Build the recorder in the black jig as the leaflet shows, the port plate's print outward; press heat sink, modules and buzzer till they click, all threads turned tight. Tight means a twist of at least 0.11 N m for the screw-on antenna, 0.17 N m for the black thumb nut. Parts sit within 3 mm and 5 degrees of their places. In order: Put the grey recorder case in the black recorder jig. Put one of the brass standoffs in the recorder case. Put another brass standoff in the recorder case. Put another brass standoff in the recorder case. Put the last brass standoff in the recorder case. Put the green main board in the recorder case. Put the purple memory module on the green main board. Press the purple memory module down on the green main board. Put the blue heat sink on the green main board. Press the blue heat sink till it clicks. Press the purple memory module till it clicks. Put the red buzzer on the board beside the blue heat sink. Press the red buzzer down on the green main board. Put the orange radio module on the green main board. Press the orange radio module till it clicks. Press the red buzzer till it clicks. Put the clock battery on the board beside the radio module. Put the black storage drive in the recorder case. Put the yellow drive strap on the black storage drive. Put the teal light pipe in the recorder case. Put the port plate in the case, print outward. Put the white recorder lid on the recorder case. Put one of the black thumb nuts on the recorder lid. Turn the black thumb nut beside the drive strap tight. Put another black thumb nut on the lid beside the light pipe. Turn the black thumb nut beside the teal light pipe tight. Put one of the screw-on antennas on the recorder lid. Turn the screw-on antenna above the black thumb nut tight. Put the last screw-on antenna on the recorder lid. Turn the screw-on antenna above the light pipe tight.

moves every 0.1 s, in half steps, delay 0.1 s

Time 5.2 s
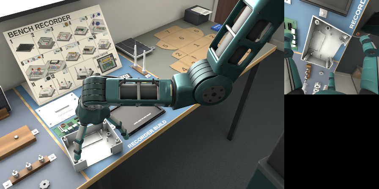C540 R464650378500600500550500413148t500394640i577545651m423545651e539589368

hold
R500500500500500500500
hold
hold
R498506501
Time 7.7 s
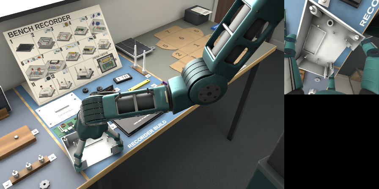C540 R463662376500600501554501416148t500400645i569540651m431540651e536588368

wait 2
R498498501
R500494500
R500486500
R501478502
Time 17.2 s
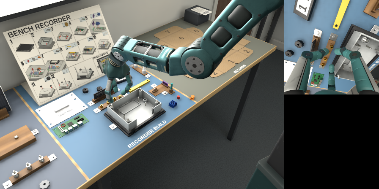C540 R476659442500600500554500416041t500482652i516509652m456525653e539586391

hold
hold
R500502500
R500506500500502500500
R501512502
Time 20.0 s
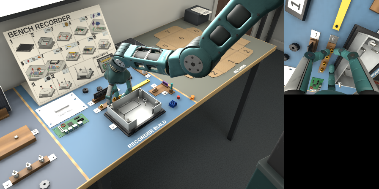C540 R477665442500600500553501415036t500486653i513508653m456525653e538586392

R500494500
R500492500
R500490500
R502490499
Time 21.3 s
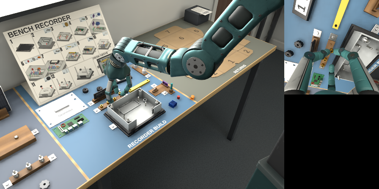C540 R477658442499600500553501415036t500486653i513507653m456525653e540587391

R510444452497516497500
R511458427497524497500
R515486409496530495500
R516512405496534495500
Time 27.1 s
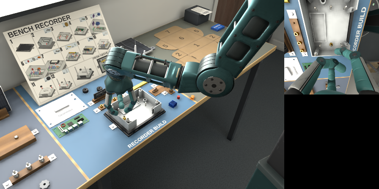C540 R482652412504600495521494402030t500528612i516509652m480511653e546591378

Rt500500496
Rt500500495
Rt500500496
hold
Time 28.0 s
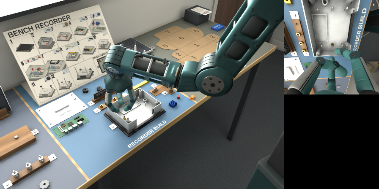C540 R481651414504600495520494402026t500529605i516509652m485509652e545591379

R475486576503512503500
R474496584505514502500t500500502
R474514580505514502500
R477532570505512502500
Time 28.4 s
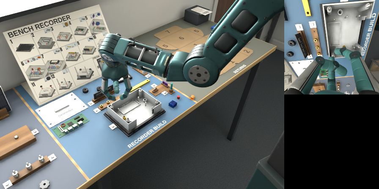C540 R477649429502600497512497401026t500529607i516509652m485509652e538587386

R482542556503508503500
R486542542503506503500
R491534527
R496522517503504501500
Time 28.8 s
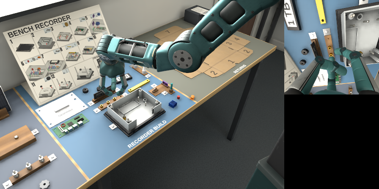C540 R473656441501600499506499400026t500529608i516509652m485509652e529581393

hold
R498502501
hold
hold
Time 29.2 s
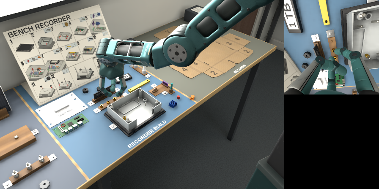C540 R472659443500600500504500400026t500529608i516509652m485509652e527579395

R500504500
R502508499
R502514499
R502518499
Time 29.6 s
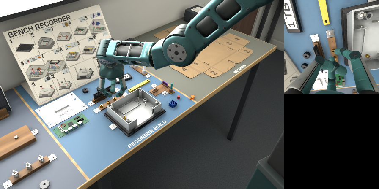C540 R472660443500600500504500400026t500529608i516509652m485509652e527579395

R500520500t500500499
R500516500
R500512500500498500500
R500508500
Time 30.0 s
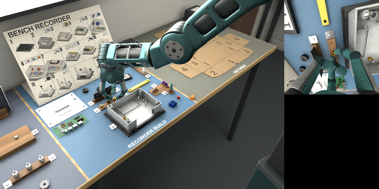C540 R472664443500600500504500400026t500529607i516509652m485509652e525578396

Rt500500501
hold
hold
Rt500500499
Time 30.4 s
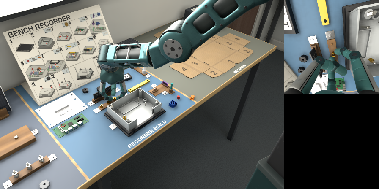C540 R472665443500600500505500400026t500529608i516509652m485509652e524577396

Ri498499500m502499500
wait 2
Rt500500501i498499500m502499500
hold
Ri498499500
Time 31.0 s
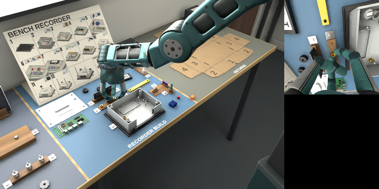C540 R472665443500600500505500400023t500529607i514508652m487508652e524577396

Rt500500499m502499500
hold
Ri498499500
Rm502499499
Rt500500501i497498499
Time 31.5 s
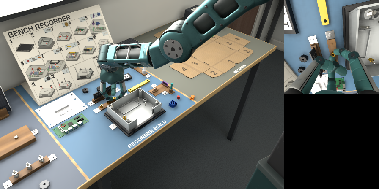C540 R472665443500600500505500400022t500529607i513508653m488507653e524577396

hold
Rt500500499i498499499
Rt500500499
R500498500m501499499
R500496500
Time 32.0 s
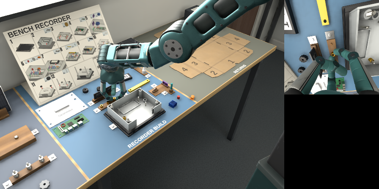C540 R472665443500600500505500400022t500529607i513507653m488507653e524577396

R500492500
R500490500t500500501
R500490500
R500492500t500499500
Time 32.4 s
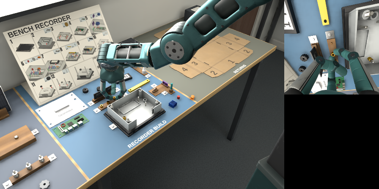C540 R472663443500600500505500400022t500529607i513507653m487507653e525578396

Rm502499499
hold
hold
R501486502
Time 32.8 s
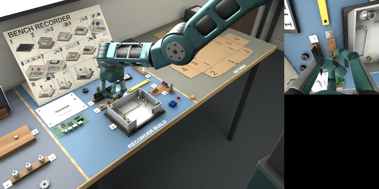C540 R472662443500600500505500400021t500528607i513507653m488507652e526579396

R503472501500502500500
R516458496500510500500
R533452490500520500500
R557456481499534498500
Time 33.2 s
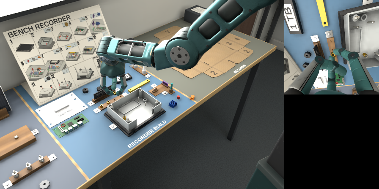C540 R474656442500600500500500400021t500528607i513507653m488507652e529581394

R580468474497548499500
R598490470497558497500
R602510471499562496500
R590522473499556496500
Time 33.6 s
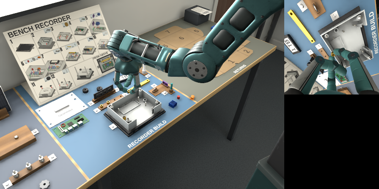C540 R491651437500600499467499406021t500528607i513507653m488507652e540587389

R573526479499546496500
R548522486499532496500
R531518491499520498500
R513510495
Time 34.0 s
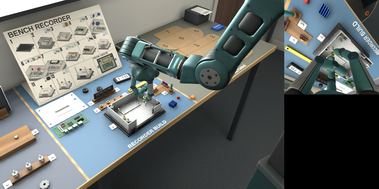C540 R504655433501600498441499420021t500528607i513507653m488507652e548591385

R506504498499502498500
hold
hold
R498502501
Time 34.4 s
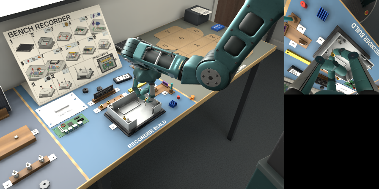C540 R505656433502600498439499421021t500528607i513507653m488507652e548591385

R498504501
R498508501502500499500
R498514501
R500518500
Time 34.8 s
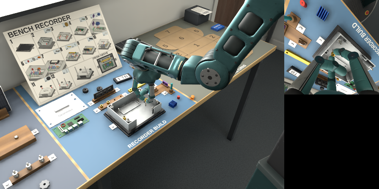C540 R505658433502600498439500421021t500528607i513507653m488507652e548591385

R500518500
R500516500
R498512501
R500510500
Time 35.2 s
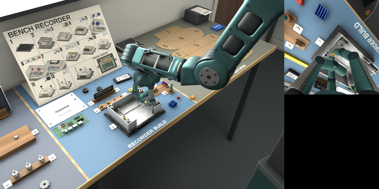C540 R505661433503600498439500421021t500528607i513507653m488507652e547590385

R500506500
hold
hold
hold
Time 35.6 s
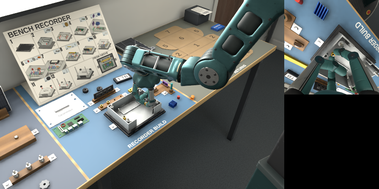C540 R505662433502600498439500421021t500528607i513507653m488507652e547590385

hold
Rt500501498i502501500m498501500
hold
hold
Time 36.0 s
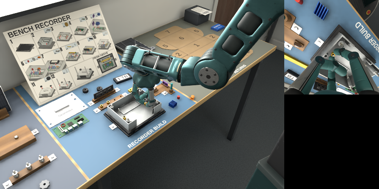C540 R505662433502600498439500421023t500528606i514508653m487508652e547590385

Rt500500501i502501500m498501500
Rm498501500
Rt500500502i502501500m498501500
Rt500501502m498501500
Rt500501500
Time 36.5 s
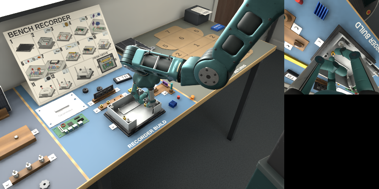C540 R505662433502600498439500421027t500529607i516509653m484509652e547590385

Rt500500501
Rt500500499
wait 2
R500496500t500500501
R500490500
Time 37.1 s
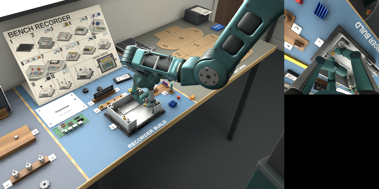C540 R505662433502600498439500421029t500529607i517510653m483510652e547590385

R500480500
R500472500
R500468500
R500468500
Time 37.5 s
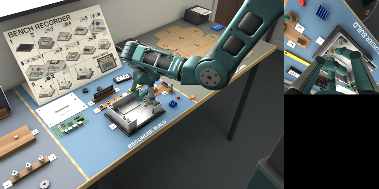C540 R505658433502600499439500421029t500529608i517510653m483510652e548591385

R500474500
R500484500
hold
R500498500
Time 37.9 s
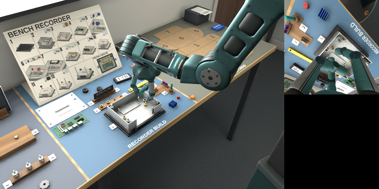C540 R505653433502600499439500421029t500529608i517510653m483510652e548591385

hold
hold
Rt500497509i510506499
Rt500483527
Rt500480529i510506500
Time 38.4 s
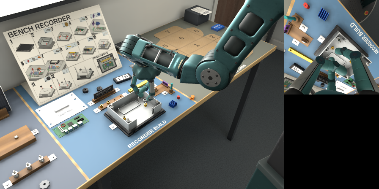C540 R505653433502600498439500421030t500529611i519511653m483510652e548591385

Rt500477524
Rt500476517
Rt500476513
hold
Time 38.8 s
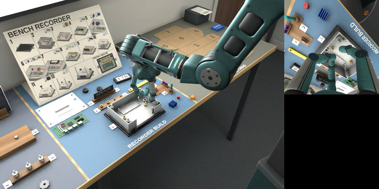C540 R505653433502600498439500421019t500501645i528516653m483510652e548591385

Rt500493503
Rt500499500
Rt500499500
Rt500498501
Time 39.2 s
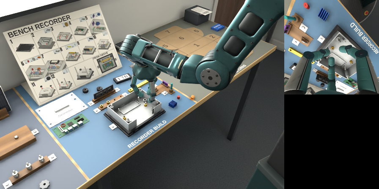C540 R505653433502600498439500421028t500486652i528516653m483510652e548591385

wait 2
R494498500500492500500
R484496502500482500500
R467492504501468502500
R455490504499454503500
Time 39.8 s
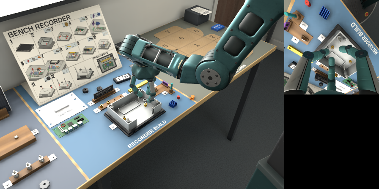C540 R503653433503600499443500417029t500484653i528516653m483510652e548591385

R442490505499442503500
R434490505501432502500
R430494507501428502500
R430496507499428503500
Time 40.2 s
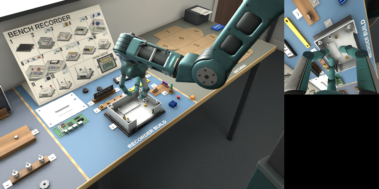C540 R492651434502600499479499402029t500484653i528516653m483510652e545590385

R430498507499430503500
R432502506501430504500
R437508504501434504500
R446518505501442502500
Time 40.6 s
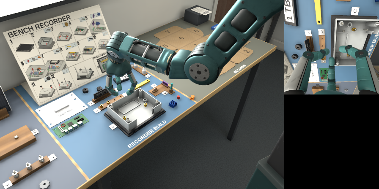C540 R478651435501600500529499404029t500484653i528516653m483510652e540588387

R459528505501458502500
R474536503499472503500
R487534500499486503500
R496526500
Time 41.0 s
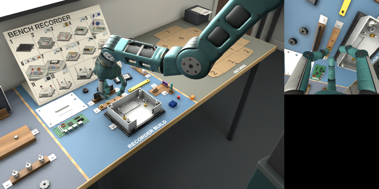C540 R469656436501600500558500419029t500484653i528516653m483510652e535585390

R502516499
R502506499
hold
hold
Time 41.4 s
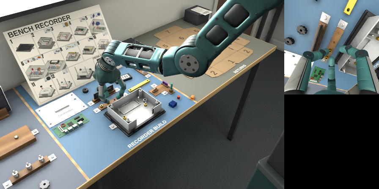C540 R468659436500600500560500420029t500484653i528516653m483510652e534585391

R500502500
R500508500
R502514499
R502516499
R502518499
